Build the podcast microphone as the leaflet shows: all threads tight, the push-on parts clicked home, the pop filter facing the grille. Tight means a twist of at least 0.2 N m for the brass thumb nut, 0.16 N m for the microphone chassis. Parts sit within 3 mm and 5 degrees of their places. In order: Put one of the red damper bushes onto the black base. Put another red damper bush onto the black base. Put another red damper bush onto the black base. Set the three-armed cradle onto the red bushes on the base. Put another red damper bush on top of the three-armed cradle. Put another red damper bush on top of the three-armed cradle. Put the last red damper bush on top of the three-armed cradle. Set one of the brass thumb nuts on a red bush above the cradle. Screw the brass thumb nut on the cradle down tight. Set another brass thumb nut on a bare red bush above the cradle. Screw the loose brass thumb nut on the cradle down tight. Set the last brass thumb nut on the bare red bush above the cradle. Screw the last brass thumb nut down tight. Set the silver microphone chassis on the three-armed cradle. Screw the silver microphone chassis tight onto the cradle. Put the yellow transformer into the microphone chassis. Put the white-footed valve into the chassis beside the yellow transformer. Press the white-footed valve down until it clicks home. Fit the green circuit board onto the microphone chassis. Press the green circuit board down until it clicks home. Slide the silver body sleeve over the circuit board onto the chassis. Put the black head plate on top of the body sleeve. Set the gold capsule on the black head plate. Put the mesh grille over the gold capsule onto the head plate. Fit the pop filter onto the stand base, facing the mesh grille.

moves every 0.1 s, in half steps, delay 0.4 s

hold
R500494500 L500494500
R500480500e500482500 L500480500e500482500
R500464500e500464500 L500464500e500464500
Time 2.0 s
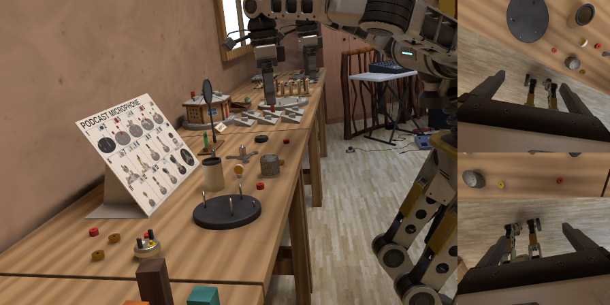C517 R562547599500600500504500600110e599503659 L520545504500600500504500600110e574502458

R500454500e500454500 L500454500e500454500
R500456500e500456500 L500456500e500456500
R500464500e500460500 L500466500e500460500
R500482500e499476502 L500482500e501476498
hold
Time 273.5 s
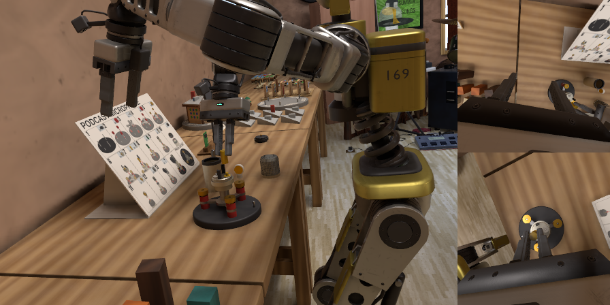C517 R488571490485592464409501542015e507511580 L444530449469594513539500592067e504503389

R501514502
R499518502
R500526500
R500528500
R500518500
hold
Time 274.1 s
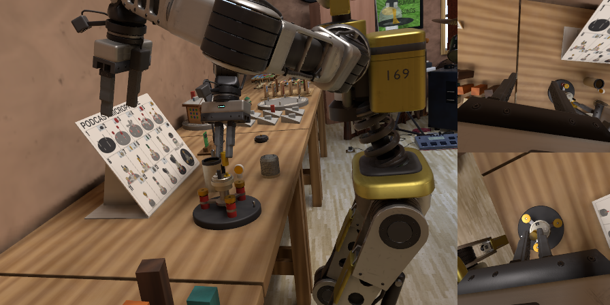C517 R488573490484592465409500541015e507512581 L444530449469594513539500592067e504503389

hold
hold
R500506500
R500510500
R500508500
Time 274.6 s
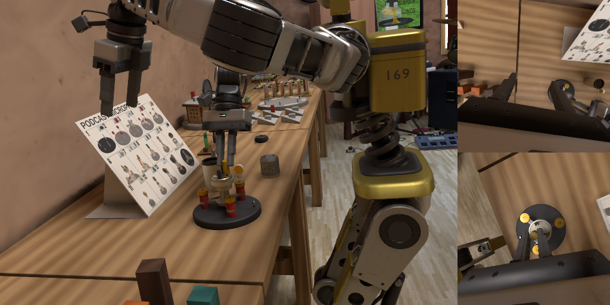C517 R488578490484592464409500541015e506515581 L444530449469594513539500592067e504503389

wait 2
R500512500
R500520500
R500524500
R498528499
hold
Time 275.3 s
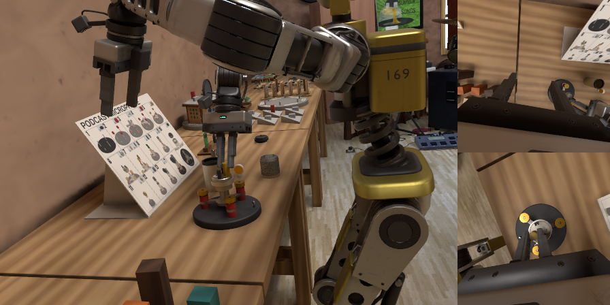C517 R488579490484592464409500541015e506516580 L444530449469594513539500592067e504503389

R498524499
R499514502
R499504502
R499502502
hold
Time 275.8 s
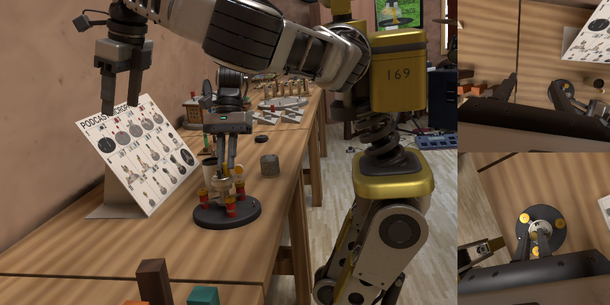C517 R488579490483591463409500541015e506516581 L445530449469594513539500592067e504503389

hold
hold
R499502502502500501510
R499502502502500501509
hold
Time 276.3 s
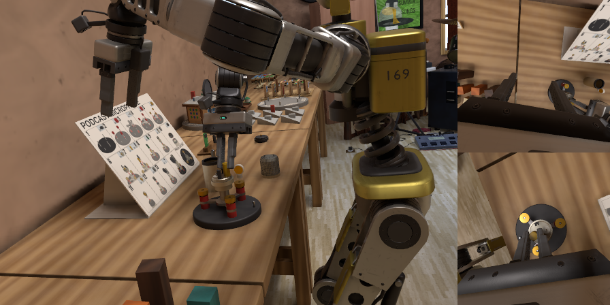C517 R488579490484592464409500541015e506516581 L444530449469594513539500592067e504503389

hold
R501494498
R501472498
R499450504500502500500
R494446534501514498500
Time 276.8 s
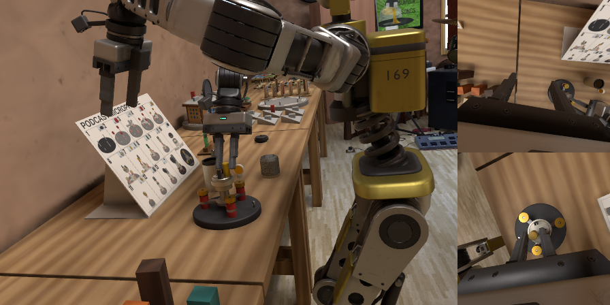C517 R488580491483592465409499541024e506516581 L444530449469594513539500592067e504503389

R490454564502526499500
R486476590505532497500
R486496606505536497512e544482569
R484508614503538497500
R484512614504538495500
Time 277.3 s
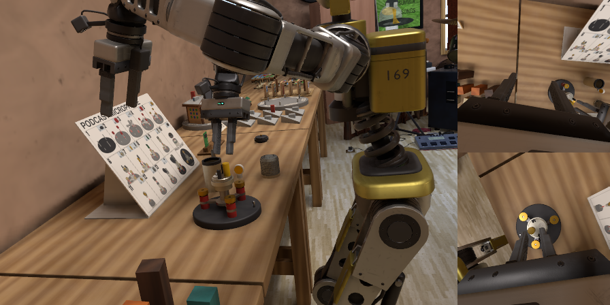C517 R487570495482592466412500548024e508511583 L444530449469594513539500592067e504503389

R484516614504538495500
R485518614506538495500
R485518614506538495500
R485518614504536495500
R484518614504536495500e557506541
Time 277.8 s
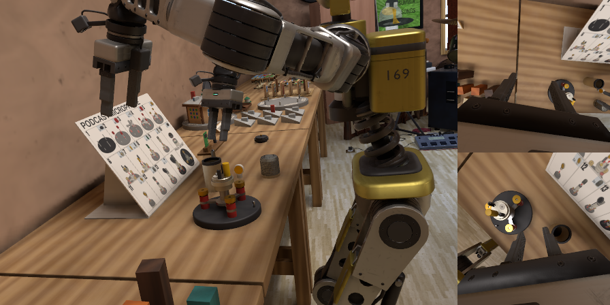C517 R483570524475594477433500574036e520508602 L444530449469594513539500592067e504503389

R484518612503536497500e556508537
R486516613501536496500e555510533
R487516615502536494500e550510527
R485516614502536494500e542510521
R486518613502536494500e537512517
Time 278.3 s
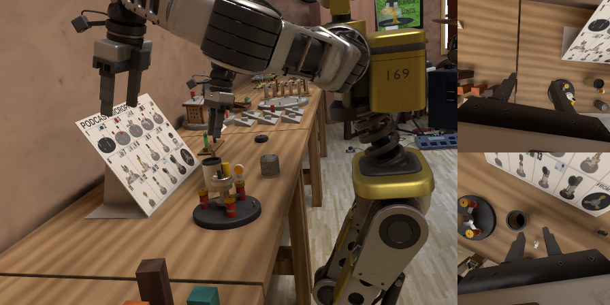C517 R479574555473596489462500593036e536511616 L444530449469594513539500592067e504503389

R487522611502536494500e530508513 L500500500
R487528609502536494500
R487536600501538496500
R491546587501536496500
R495552555501526496500
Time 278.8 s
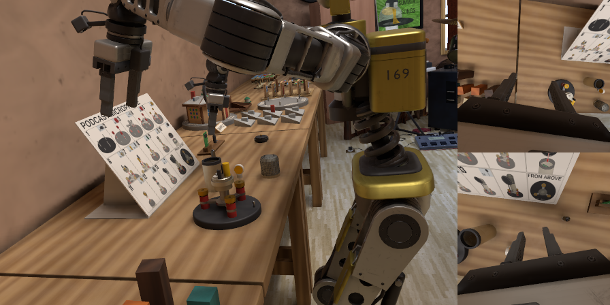C517 R475579585476597498495500600036e549514623 L444530449469594513539500592067e504503389

R495552524501514498500
R498532506500506500500
R500510500
hold
hold
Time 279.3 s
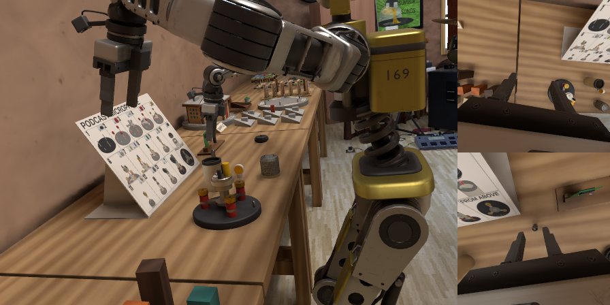C517 R473591607481598505524500597036e551518624 L444530449469594513539500592067e504503389

R500518500
R501534498
R499540498
R499536498
R501526498
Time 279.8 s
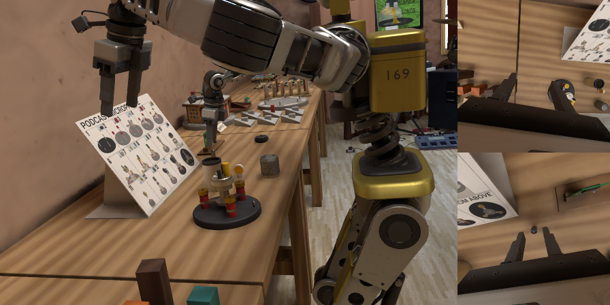C517 R473593607480598505525500597036e550520624 L444530449469594513539500592067e504503389

R500514500
hold
hold
R500500500500500500464
hold
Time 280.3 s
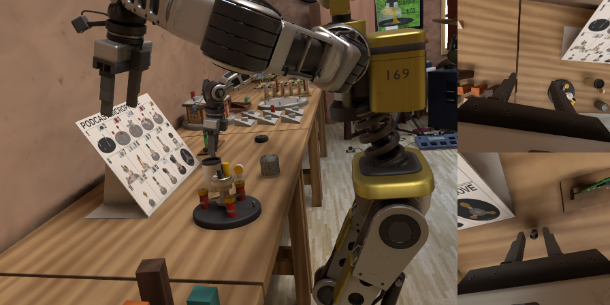C517 R473602606480598505525500597036e548523623 L444530449469594513539500592067e504503389

hold
hold
hold
hold
R500472492500496500500
